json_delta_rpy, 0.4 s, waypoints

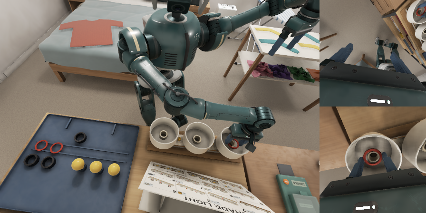R 543 65 109, 1 -1 -100, -55 -83 0, 53. L 351 332 401, 0 0 -100, 0 -100 0, 110. Base. Camera 609 -397 736, -50 31 -81, 45 89 7

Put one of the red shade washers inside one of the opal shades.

{"right": {"position": {"x": -3.6, "y": 0.9, "z": -7.7}, "grip": 0.40}, "left": {"position": {"x": 0.1, "y": -0.9, "z": 0.4}}, "base": {"forward": 0.1, "left": 0.3, "turn_left": 0.0}}
